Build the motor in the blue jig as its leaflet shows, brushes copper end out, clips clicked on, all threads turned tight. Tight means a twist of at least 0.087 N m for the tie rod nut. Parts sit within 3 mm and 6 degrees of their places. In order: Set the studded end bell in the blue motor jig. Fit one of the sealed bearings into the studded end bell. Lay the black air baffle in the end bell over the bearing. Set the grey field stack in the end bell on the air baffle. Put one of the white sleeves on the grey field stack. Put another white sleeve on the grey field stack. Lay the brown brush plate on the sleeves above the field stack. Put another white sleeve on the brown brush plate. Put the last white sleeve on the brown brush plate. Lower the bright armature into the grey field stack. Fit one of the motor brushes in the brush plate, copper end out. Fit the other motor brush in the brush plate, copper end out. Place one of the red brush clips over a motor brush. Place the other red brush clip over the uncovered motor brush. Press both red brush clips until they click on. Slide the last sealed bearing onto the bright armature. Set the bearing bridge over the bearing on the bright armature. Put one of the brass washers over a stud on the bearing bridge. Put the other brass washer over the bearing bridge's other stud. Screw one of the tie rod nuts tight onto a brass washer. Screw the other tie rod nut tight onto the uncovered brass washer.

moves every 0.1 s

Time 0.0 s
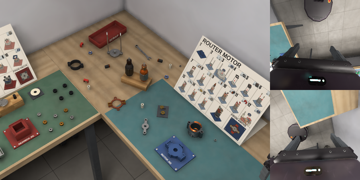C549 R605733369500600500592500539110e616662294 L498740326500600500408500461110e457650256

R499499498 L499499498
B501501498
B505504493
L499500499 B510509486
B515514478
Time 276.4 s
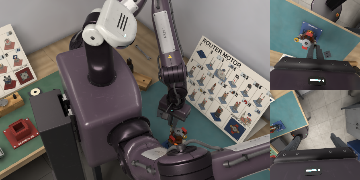C549 R593703326500600500538500407110e517632316 L534772441500600499424501565009e512643485

L499499502500556500500e496489481
L499499502500553500500
L499499502501533499500
L499499501501511499500
hold
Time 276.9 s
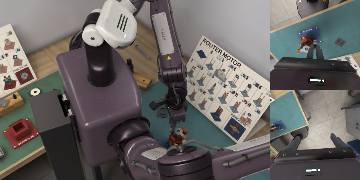C549 R593703326500600500538500407110e518632316 L534772441500600500475500597009e510639478

hold
hold
L499499501500500500510
L499499501500500500509
hold
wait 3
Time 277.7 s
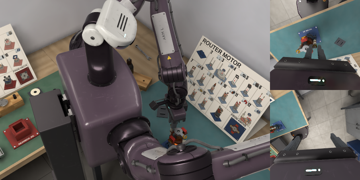C549 R593703326500600500538500407110e518632316 L534772441500600500475500597018e510639478

L498500500500496499500
L498500500500476500500
L498500500500454500500
L499500501500445500500
L499499501500443500500e504511515
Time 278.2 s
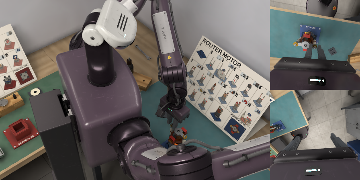C549 R593703326500600500538500407110e518632316 L534772441500600500426500568018e511643484

L499499501500443500500
L499499500500443500500
L498500500500443500500e504512513
L498500501500443500500
L499500501500443500500
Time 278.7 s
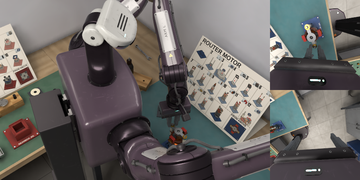C549 R593703326500600500538500407110e518632316 L534772441500600500406500466018e513649492

L499500501500442500500e503513512
L498499501500442500500
L498499500500443500500
L498500500500443500500e503513509
L499500500500443500500
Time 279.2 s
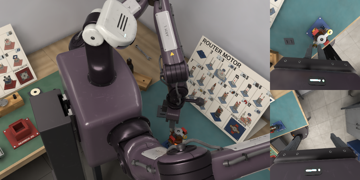C549 R593703326500600500538500407110e517632316 L534772441500600499487499401018e514657498

L499500501500443500500
L498499501500443500500e502513508
L499499501500443500500
L499500500500443500500e502512505
L498500500500443500500
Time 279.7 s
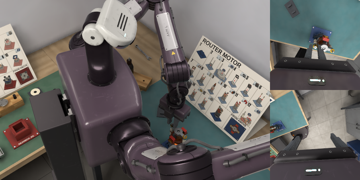C549 R593703326500600500538500407110e517632316 L534772441500600499575499434018e515664503

L498499500500443500500
L499499500500443500500e502513505
L499500501500443501500
L498500501500443501500e501511505
L498500500500446500482
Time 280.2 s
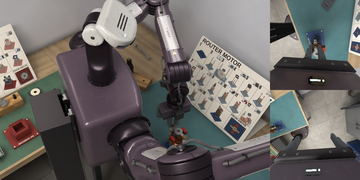C549 R593703326500600500538500407110e518632316 L534772441500600500589501546018e516671506

L498500500500467500500
L499499500500489500500
hold
hold
hold
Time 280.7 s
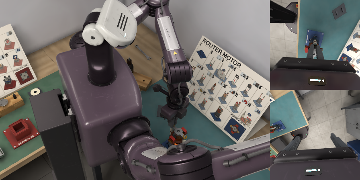C549 R593703326500600500538500407110e517632316 L534772441500600500572500570009e516673507

L498499501500504499500
L498499501500524499500e499493498
L498499501500545500500
L498499500500555500500
L498499500500557500500e501487492
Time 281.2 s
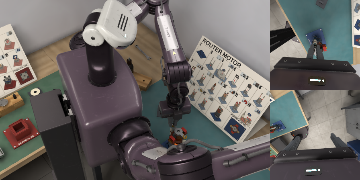C549 R593703326500600500538500407110e517632316 L534772441500600500600500509009e515670506

L498499500500557500500
L498499500500557500500
L498499500500557499500e499487493
L497499500500557499500
L497499500500557500500e499486492
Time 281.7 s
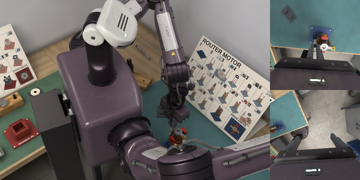C549 R593703326500600500538500407110e517632316 L534772441500600500555500416009e515662502

L498499501500557500500
L498499501500557500500
L498499501500556500500e499486490
L497499501500557500500
L497499501500557499500
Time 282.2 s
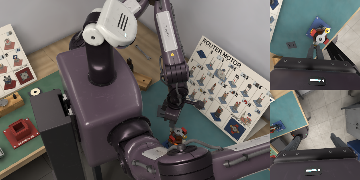C549 R593703326500600500538500407110e517632316 L534772441500600500451500413009e514655497

L498499501500557499500e498487488
L498499501500557500500
L498499501500557500500
L498499501500557500500e497487485
L498499501500557500500
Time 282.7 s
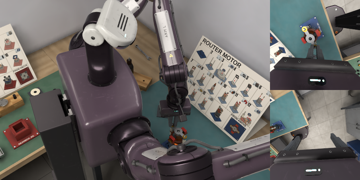C549 R593703326500600500538500407110e517632316 L534772441500600499400500502009e513648490

L498499502500556499500
L498499502500557499500
L498499501501557499500e498487480
L498499501501557499500
L498499501501553500500
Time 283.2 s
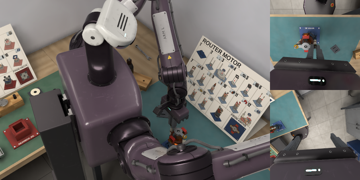C549 R593703326500600500538500407110e518632316 L534772441500600499454501589009e511641481

L498499501500533500500
hold
hold
hold
L499499501500500500510
L499499501500500500509
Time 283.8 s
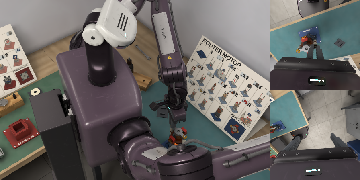C549 R593703326500600500538500407110e517632316 L534772441500600499472501596009e510640479

hold
hold
hold
hold
L498500500500487500500
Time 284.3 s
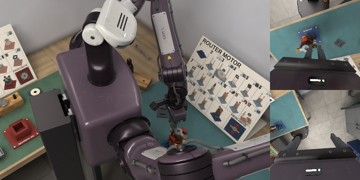C549 R593703326500600500538500407110e518632316 L534772442500600499472500596018e510640479

L498500500500464500500e503507508
L499500501500448500500
L499499501500443500500
L499499501500443500500
L499500501500443500500e504512513
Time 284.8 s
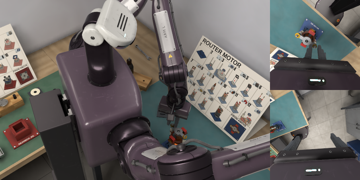C549 R593703326500600500538500407110e518632316 L534772442500600499404500527018e512645487

L498500500500443500500
L498499499500443500500
L499499500500443500500
L499500501500443500500e503512511
L498500501500442500500
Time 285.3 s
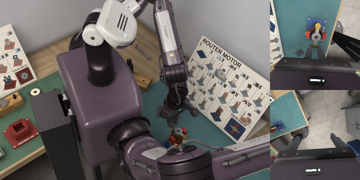C549 R593703326500600500538500407110e517632316 L534772441500600500431500427018e514652494

L498500501500442500500
L498499500500443500500e503513510
L499499500500443500500
L499500500500443500500
L498500500500443500500e502513507
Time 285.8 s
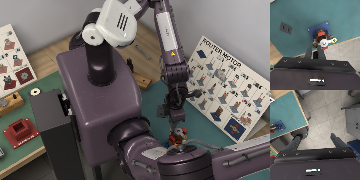C549 R593703326500600500538500407110e518632316 L534772441500600499523499403018e515660500

L499499501500443500500
L499499501500443500500
L498500501500442500500e502513505
L498500501500442500500
L499500500500443500500
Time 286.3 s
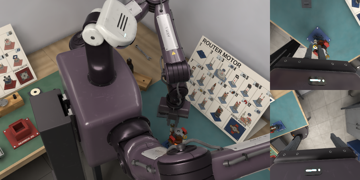C549 R593703326500600500538500407110e517632316 L534772442500600500599500486018e515667504

L499500500500443500500e501511506
L498499500500443500500
L498499500499443500500
L499500501499456500482e500509503
L499500501500479500500
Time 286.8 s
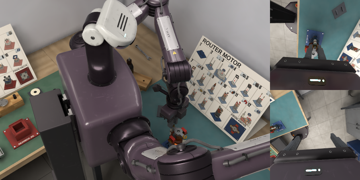C549 R593703326500600500538500407110e518632316 L534772441501600499570500571018e516673507

hold
hold
hold
L498499501500500500500
L498499501500512500500
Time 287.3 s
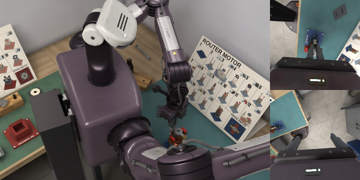C549 R593703326500600500538500407110e518632316 L534772441500600500571500571009e516673507

L498499501500534500500
L498499501500549500500e500489495
L498499500500554500500
L498499500500554500500
L498499500500554500500e500488493
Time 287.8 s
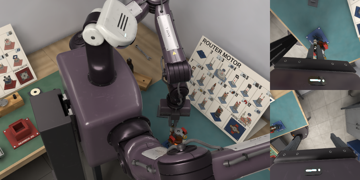C549 R593703326500600500538500407110e517632316 L534772441500600499599500485009e516669505

L498499500500555499500
L498499500500555499500
L498499500500554500500e500487492
L498499501500554500500
L498499501500554499500
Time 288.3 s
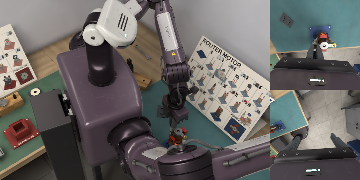C549 R593703326500600500538500407110e517632316 L534772441500600500538500407009e515661501

L497499501500554499500e499487491
L497499501500554500500
L498499501500554500500
L498499501500555500500e499487488
L498499501500554500500
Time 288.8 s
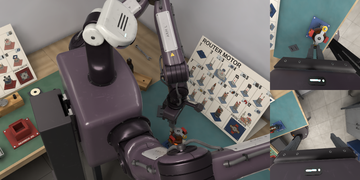C549 R593703326500600500538500407110e517632316 L534772441500600499439499420009e514654496

L497499501500554499500
L497499501500554499500e497487487
L498499501500555500500
L498499501500554500500
L498499501500554500500
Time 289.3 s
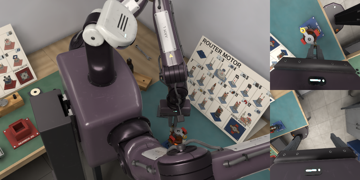C549 R593703326500600500538500407110e517632316 L534772441500600499401500511009e513648490

L498499502500554499500e497487483
L498499502500554499500
L498499501501554499500
L498499501501554499500
L498499501500555500500
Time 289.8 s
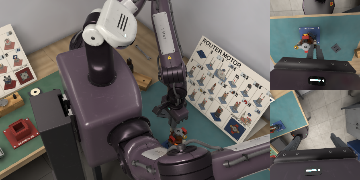C549 R593703326500600500538500407110e517632316 L534772441500600499459501591009e511641481

L498499501500542500500
L498499501500520500500
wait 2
L498499501500500500510
L498499501500500500509
hold
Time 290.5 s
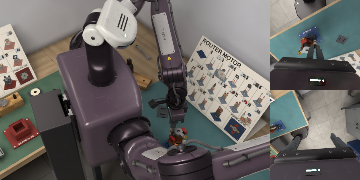C549 R593703326500600500538500407110e517632316 L534772441500600499486501599009e510640478

hold
hold
L499499501
L499499500500496499500
L499500500500475500500e502504504
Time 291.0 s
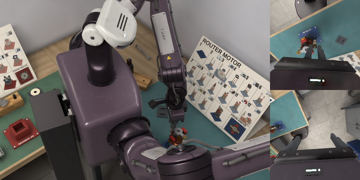C549 R593703326500600500538500407110e518632316 L534772441500600499478501598018e510640479

L499500500500454500500
L499499501500445500500
L499499501500443500500
L499500501500443500500
L499500500500443500500e505512513
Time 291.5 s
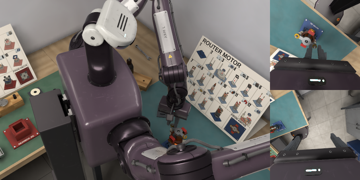C549 R593703326500600500538500407110e518632316 L534772442500600500405500530018e512645487

L499499500500443500500
L498499500500443500500
L498500500500443500500e504514513
L499500501500442500500
L499500501500442500500e503513511
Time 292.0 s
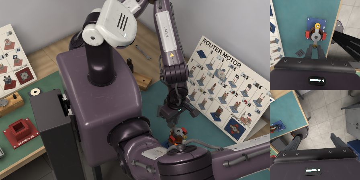C549 R593703326500600500538500407110e518632316 L534772441500600500430500429018e514653494

L498500501500443500500
L498499500500443500500
L498499500500443500500e502512508
L499500501500443500500
L499500500500443500500
